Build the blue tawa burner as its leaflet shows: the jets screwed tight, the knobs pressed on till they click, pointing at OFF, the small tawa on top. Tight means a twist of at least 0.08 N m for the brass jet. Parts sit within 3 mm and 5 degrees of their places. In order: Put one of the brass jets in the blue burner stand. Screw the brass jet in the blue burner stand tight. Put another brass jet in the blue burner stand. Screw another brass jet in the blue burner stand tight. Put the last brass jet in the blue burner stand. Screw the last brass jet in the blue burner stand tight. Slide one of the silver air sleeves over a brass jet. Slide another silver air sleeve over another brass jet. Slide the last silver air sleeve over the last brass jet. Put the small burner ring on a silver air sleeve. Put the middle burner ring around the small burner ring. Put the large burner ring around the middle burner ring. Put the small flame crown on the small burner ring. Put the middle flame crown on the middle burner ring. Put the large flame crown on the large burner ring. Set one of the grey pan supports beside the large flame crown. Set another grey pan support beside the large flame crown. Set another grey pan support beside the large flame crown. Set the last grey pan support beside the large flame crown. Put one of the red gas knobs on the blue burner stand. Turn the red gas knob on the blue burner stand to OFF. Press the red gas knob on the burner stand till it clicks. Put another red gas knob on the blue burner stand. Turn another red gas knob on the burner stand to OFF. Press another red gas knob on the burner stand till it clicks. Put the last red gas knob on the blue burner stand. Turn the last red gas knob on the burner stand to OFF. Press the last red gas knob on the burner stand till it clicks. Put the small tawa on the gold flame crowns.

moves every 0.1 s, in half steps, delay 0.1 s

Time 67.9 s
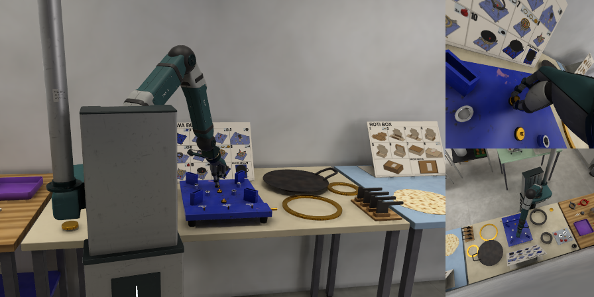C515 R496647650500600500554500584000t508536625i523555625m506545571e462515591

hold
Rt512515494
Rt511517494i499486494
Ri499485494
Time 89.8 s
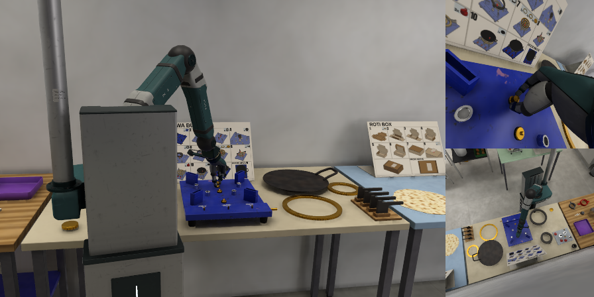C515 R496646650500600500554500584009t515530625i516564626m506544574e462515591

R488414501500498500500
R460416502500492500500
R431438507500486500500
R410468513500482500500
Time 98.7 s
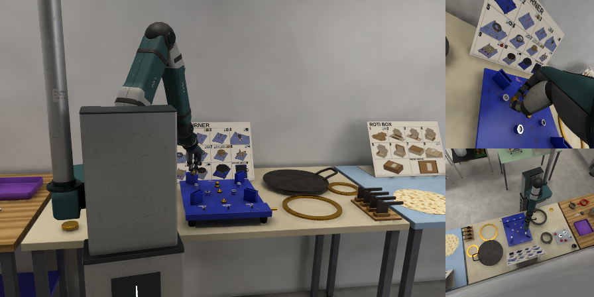C515 R474631637500600501546500589004t515533624i516558626m506546562e447498577

R609504473498526500500
R601516477500522498500
R587532479500518498500
R556544486
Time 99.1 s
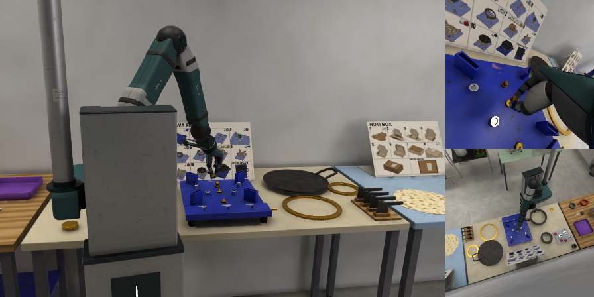C515 R494633632500600500561500579004t515533624i516558626m506546562e456500576

R523544494500504498500
R506528499
R502510498
hold
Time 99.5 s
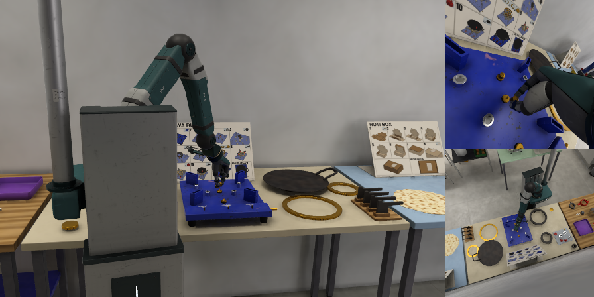C515 R499640631500600500563500577004t515533624i516558626m506546562e463506580

hold
R499506512500498500500
R498512522500496500500
R498516520
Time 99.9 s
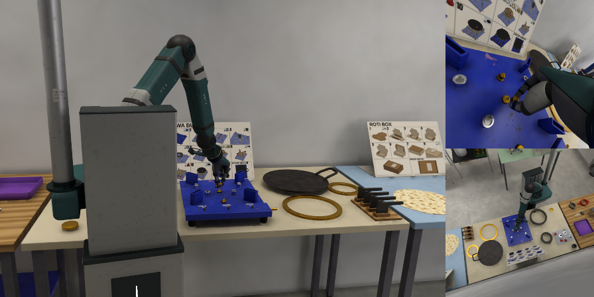C515 R499642633500600500562500578004t515533624i516558626m506546562e463508582

R499516510500498500500
R498508504
R498502502
hold
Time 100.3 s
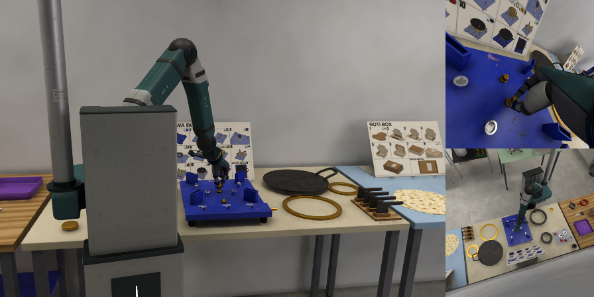C515 R499644634500600500561500579004t515533624i516558626m506546562e464509584

hold
R500502500
R500504500
R502506500
R502508500
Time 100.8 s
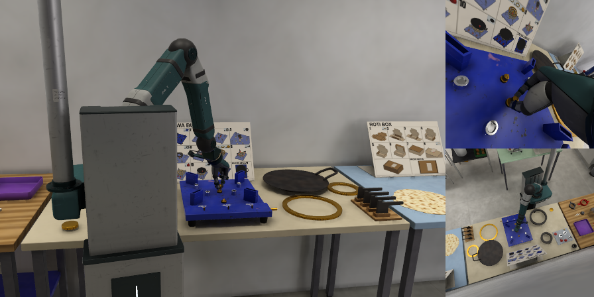C515 R499644634500600500561500579004t515533624i516558626m506546562e464510584

R500508500
R500500500
hold
hold
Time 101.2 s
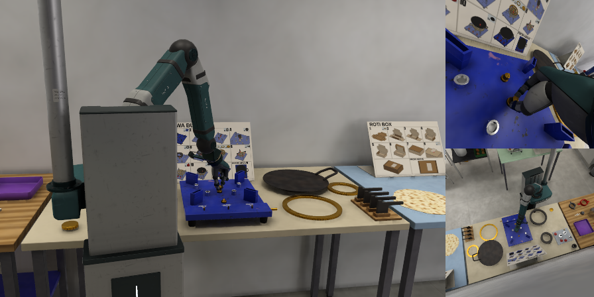C515 R499645634500600500561500579004t515532624i516558625m506546562e465511584

hold
hold
hold
Rt502510497
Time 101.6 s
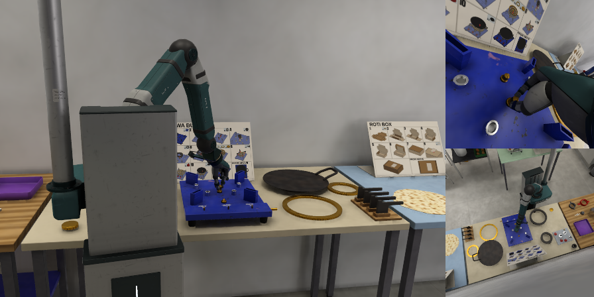C515 R499645634500600500561500579004t515532624i516558625m506546562e465510584

R500496500
R500494500
hold
hold
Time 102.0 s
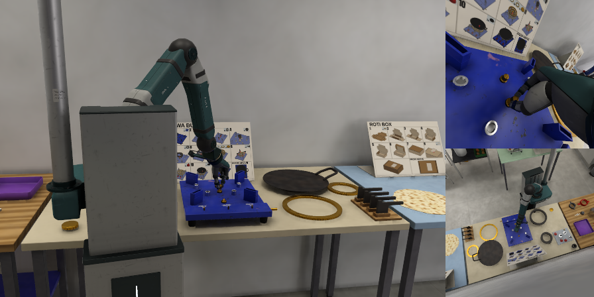C515 R499644634500600500561500579004t516533624i516558626m506546562e464510584

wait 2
R498502496
R496504496
R498506498
R500506500
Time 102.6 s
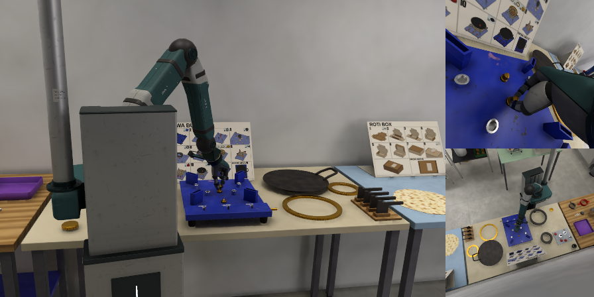C515 R499645634500600500561500579004t516533624i516558626m506546562e464510584

R500508500
R500508500t500508497
R498506500
R500500500
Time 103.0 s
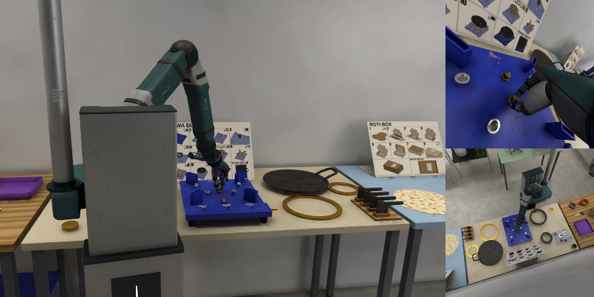C515 R499646634500600500561500579004t516533624i516558626m506546562e465511585

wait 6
Rt501511497i502489496
Rt501512497i502488496
hold
Rt501513496
Rt501511496i502489496
Rt500510497i501490497
Rt502517494i503483494
Rt501507498i501493498m500500501
Rt500495500i500505500m500500502
R498500500t498495500i501505500m500500503
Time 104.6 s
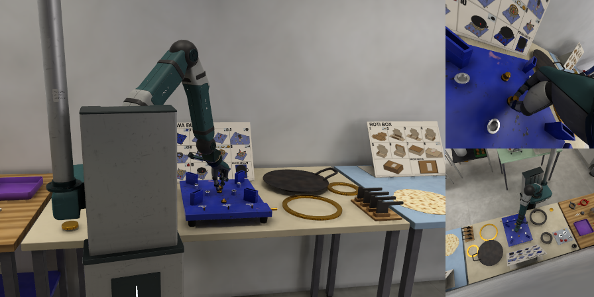C515 R499646634500600500562500579004t516533624i516558626m506546563e465511585

Rt494497500i505503500
R500500500t490502500i509499500m500500502
Rt489505500i510495500m500499502
Rt493507500i506494500
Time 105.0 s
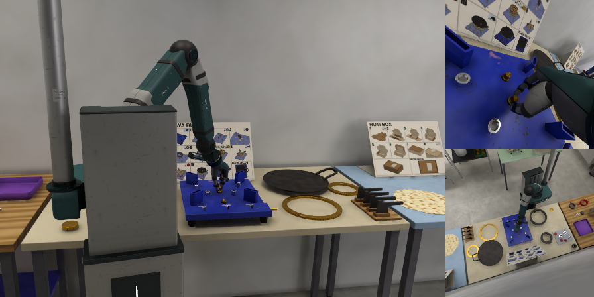C515 R499646634500600500561500579008t508531624i523561626m506545566e465511585

Rt501509499i500491498m500500502
Rt509513498i494486496
Rt512515497i493484494
Rt513509499i495488496
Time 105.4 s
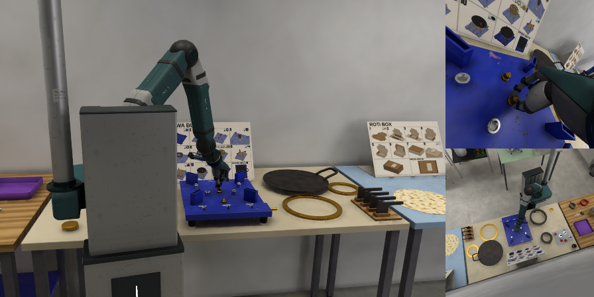C515 R499646634500600500561500579000t506538624i525555626m506545568e465511585

Rt513510498
Rt513511497i497488495
Rt512512496i496487494m500500501
Rt512513494i496486493
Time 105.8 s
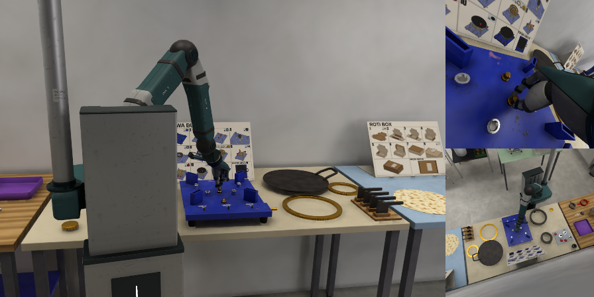C515 R499646634500600500562500579000t509536625i524556626m506545568e465511585

Rt512515494i496485493
Rt511516494i497484493
hold
hold
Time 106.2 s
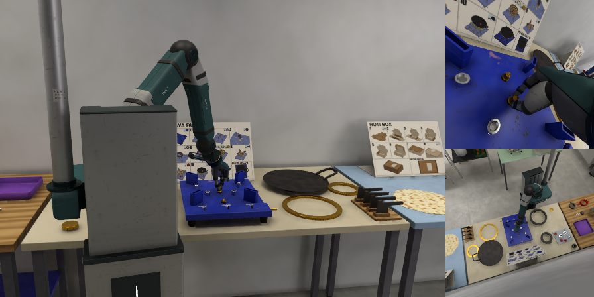C515 R499646634500600500561500579002t513534624i519558626m506545569e465511585

Rt503498500i498501500
Rt502495500i498504500
Rt501495499i499504499
Rt496497499i503503499
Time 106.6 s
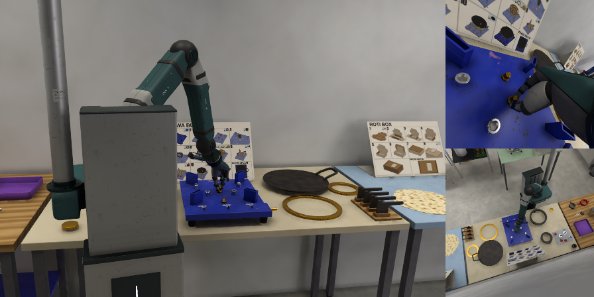C515 R499646634500600500561500579006t517532625i516560626m506545569e465511585

Rt491501500i508500500
Rt488504500i511497500
Rt490506500i510495500
Rt497508499i503492499
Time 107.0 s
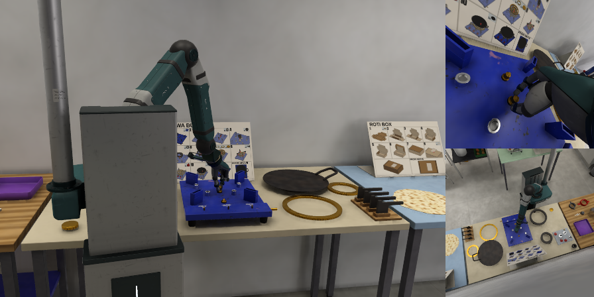C515 R499646634500600500561500579008t509530624i523561625m506545569e465511585

Rt506512498i496488497
Rt512515497i493484495
Rt513510498i494488496
hold
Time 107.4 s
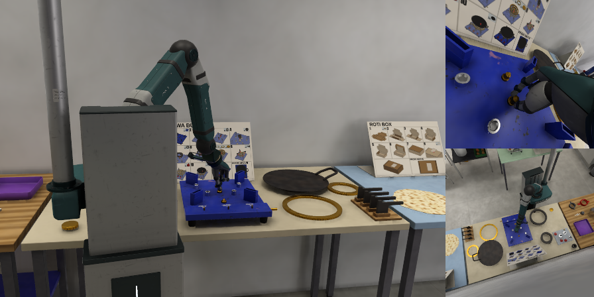C515 R499646634500600500561500579000t507538624i525555625m506545569e465511585

Rt512510497
Rt512512496
Rt512513495i497486494
Rt511515494i496485493
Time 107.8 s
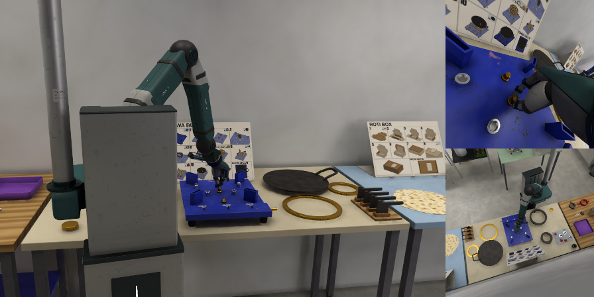C515 R499646634500600500561500579000t509536624i523556626m506545569e465511585

Rt511515494
Rt511516494
hold
Rt504500500i498500500
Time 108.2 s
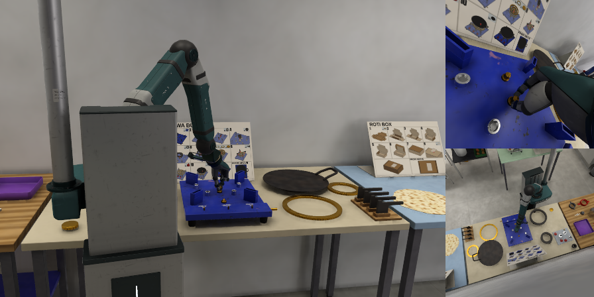C515 R499646634500600500561500579003t514534624i518558626m506545569e465511585

Rt502497500i498503500
Rt502495500i498504500
Rt499496499i501503499
Rt493499500i506501500
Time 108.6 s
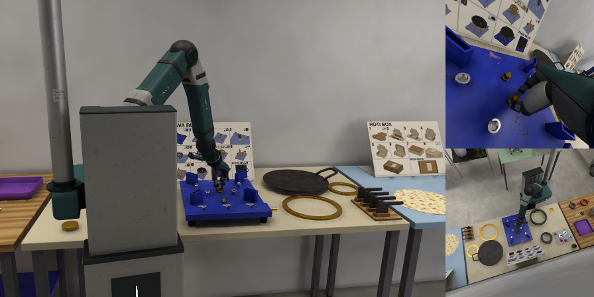C515 R499646634500600500561500579008t517530624i515561626m506545569e465511585

Rt488503500i510498500
Rt488506500i511495500
Rt494507499i506493499
Rt503510499i499490498
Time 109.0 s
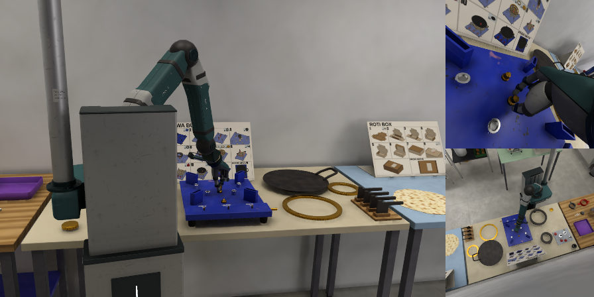C515 R499646634500600500561500579006t506532624i525560626m506545569e465511585

Rt510514498i494486496
Rt512515497i493484494
Rt513509498i495488495
hold
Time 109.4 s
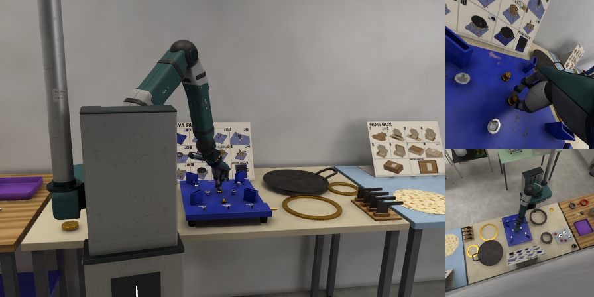C515 R499646634500600500562500579000t507538624i525554626m506545569e465511585

Rt513511496i496488494
Ri495487494
Rt512514495i495486494
Rt512515494
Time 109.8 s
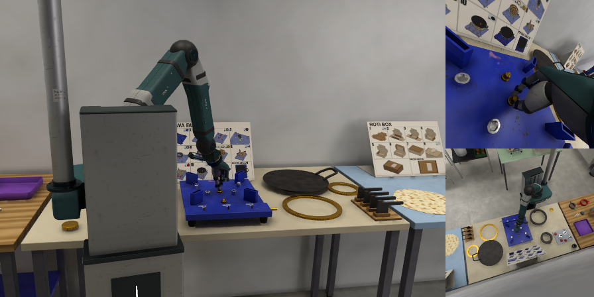C515 R499646634500600500561500579000t510536624i522556626m506545569e465511585

hold
Ri499483493
hold
Rt504498500i496502500
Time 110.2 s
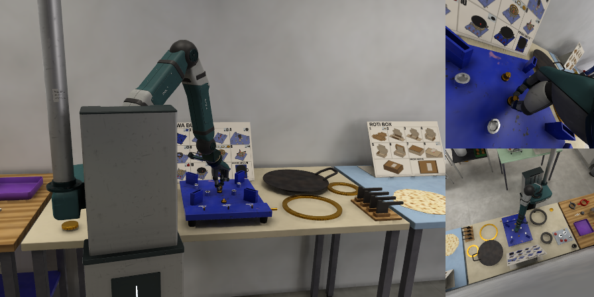C515 R499646634500600500561500579002t513534624i519558626m506545569e465511585

Rt503495500i497505500
Rt501496500i499504500
Rt495497499i504502499
Rt490501500i509499500
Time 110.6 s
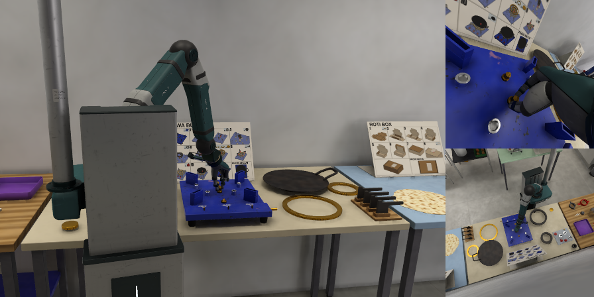C515 R499646634500600500561500579008t517530624i515561626m506545569e465511585

Rt488505500i511496500
Rt492507500i509494500
Rt500509499i502492498
Rt508513498i496487496
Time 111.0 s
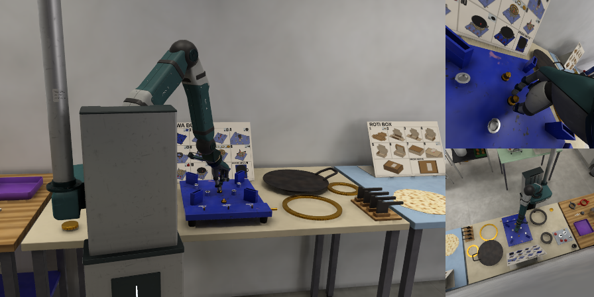C515 R499646634500600500561500579004t505533624i527558626m506545569e465511585

Rt512515497i493484495
Rt513509498i494488496
Rt512509498
Rt512510497i494488494
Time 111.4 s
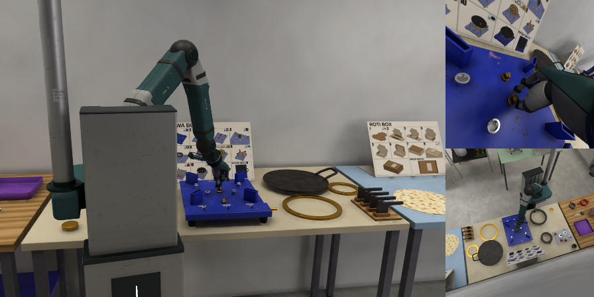C515 R499646634500600500562500579000t508538624i526554626m506545569e465511585

Rt512512496
Rt512514495
Rt511515494i497485493
Rt511516493
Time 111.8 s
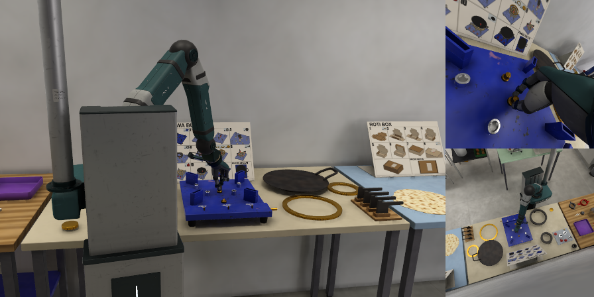C515 R499646634500600500561500579001t511535625i521557626m506545569e465511585

Rt510517493i499483493
hold
Rt502499500i499501500
Rt501496500i499504500
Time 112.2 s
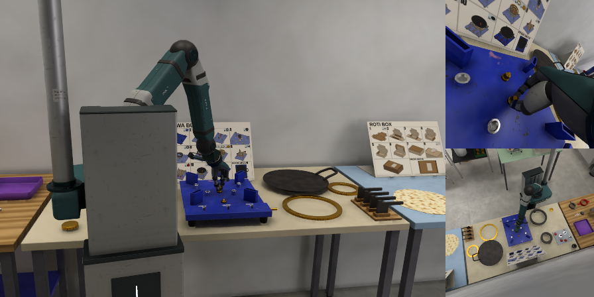C515 R499646634500600500561500579003t517534624i517558626m506545569e465511585

Rt501495500i499504500
Rt497497500i502503500
Rt492500500i507500500
Rt488504500i511497500
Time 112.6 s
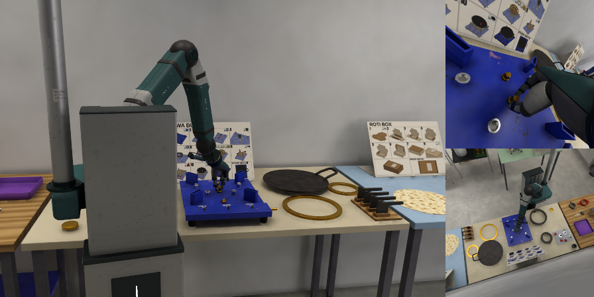C515 R499646634500600500561500579009t517529624i516562626m506545569e465511585

Rt489506500i510495500
Rt495507499i504493499
Rt504511498i497489497
Rt511515497i493484495
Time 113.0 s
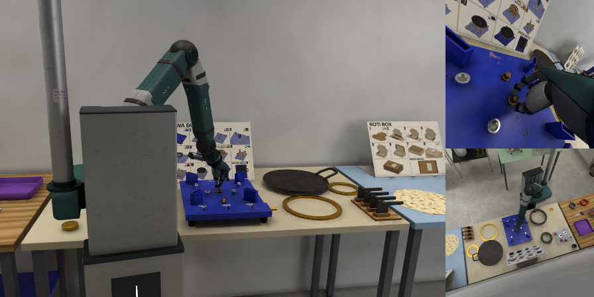C515 R499646634500600500561500579002t504535624i528558626m506545569e465511585

Rt514510499i494487496
Rt513509498
Ri496488495
Rt512512496i496487494
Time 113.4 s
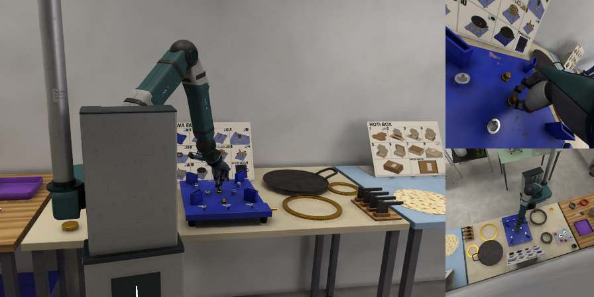C515 R499646634500600500562500579000t508537625i524555626m506545569e465511585

Rt512513495i496486493
Rt512514494i496485493
Rt512515494i496485493
Ri496484493
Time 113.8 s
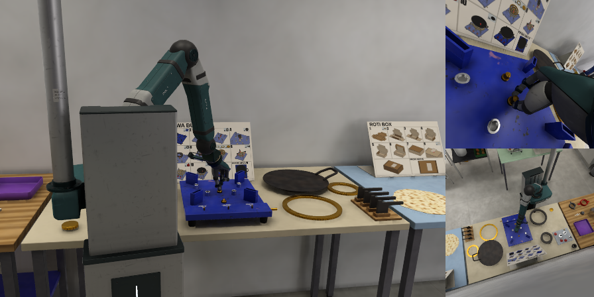C515 R499646634500600500561500579000t510535624i522556626m506545569e465511585

Rt511517494
Rt505499500i498500500
Rt503498500i500503500
Rt502495500i499504500
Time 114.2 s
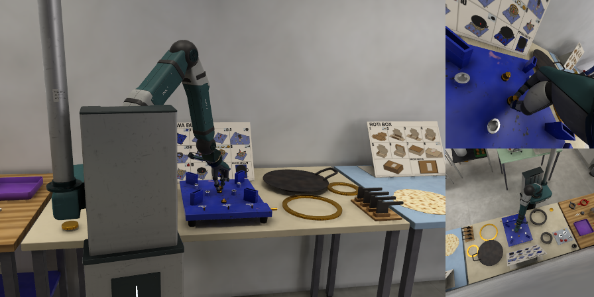C515 R499646634500600500561500579005t515533624i516559626m506545569e465511585

Rt500497499i501503499
Rt494498500i505501500
Rt489502500i510498500
Rt488505500i511495500
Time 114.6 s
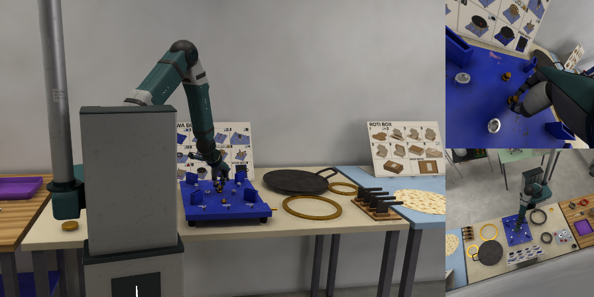C515 R499646634500600500561500579009t515529624i517562625m506545569e465511585

Rt493507500i507494500
Rt501510499i500491498
Rt509514498i494486496
Rt512515496i493484494
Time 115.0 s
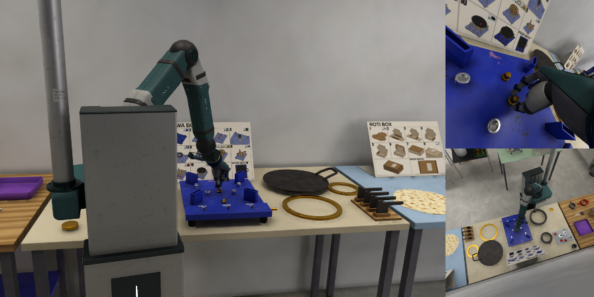C515 R499646634500600500561500579000t505537624i527555625m506545569e465511585

Rt514509498i495488496
Rt513510497
Rt513511497i496487495
Rt512512496i495486494
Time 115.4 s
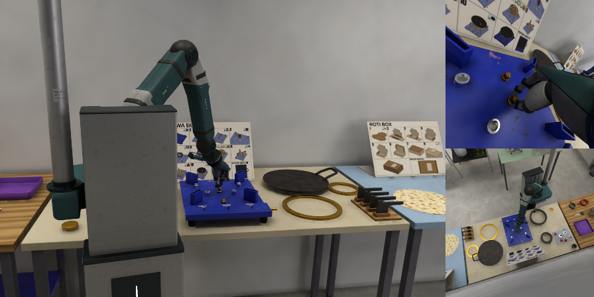C515 R499646634500600500562500579000t509537624i524556626m506545569e465511585

Rt512513495i495485493
Rt512515494
Ri498484493
hold
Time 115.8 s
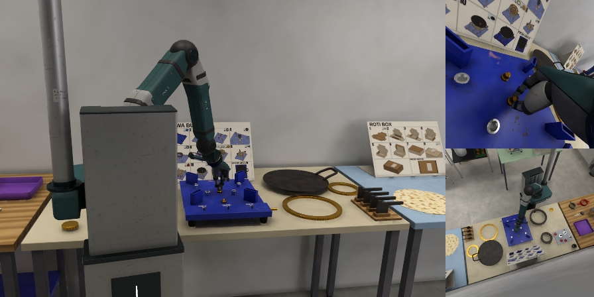C515 R499646634500600500562500579002t511535624i519557626m506545569e465511585

Rt509517494
Rt504498500i498501500
Rt504495500i498504500
Rt503495500i499504500
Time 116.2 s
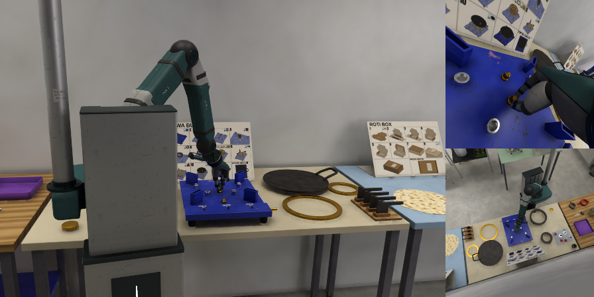C515 R499646634500600500561500579006t515532624i515560626m506545569e465511585

Rt498497499i503503499
Rt491500500i508500500
Rt488504500i511496500
Rt490506500i510495500
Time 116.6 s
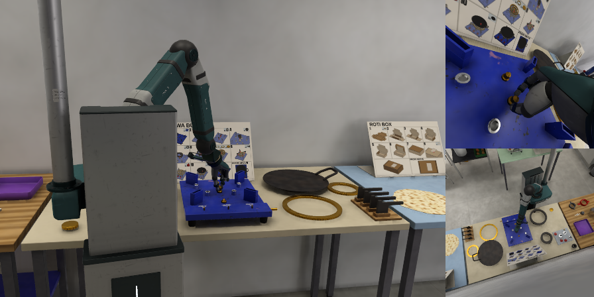C515 R499646634500600500561500579008t508530624i523561626m506545569e465511585

Rt498508500i504492499
Rt506512499i496488497
Rt512515497i493484494
Rt514510498i494488495
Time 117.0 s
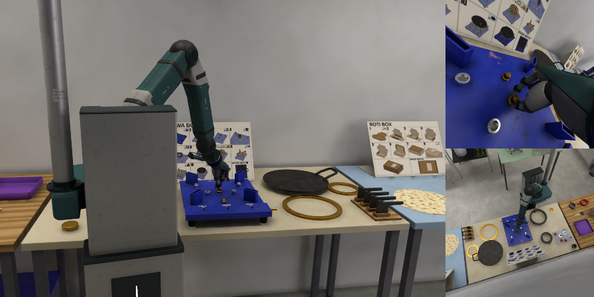C515 R499646634500600500561500579000t506538624i526554626m506545569e465511585

hold
Rt513511497i495488495
Rt511513495i495487494
hold
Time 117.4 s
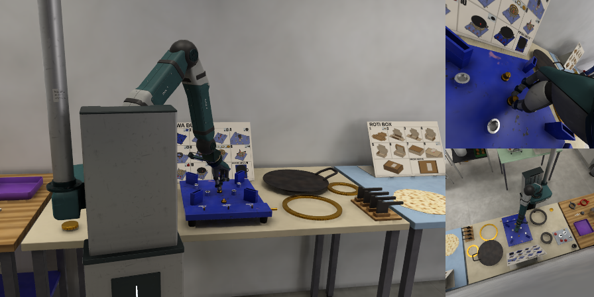C515 R499646634500600500561500579001t511535625i523556626m506545569e465511585

Rt510516494i497485493
Rt509517493i498484493
hold
hold
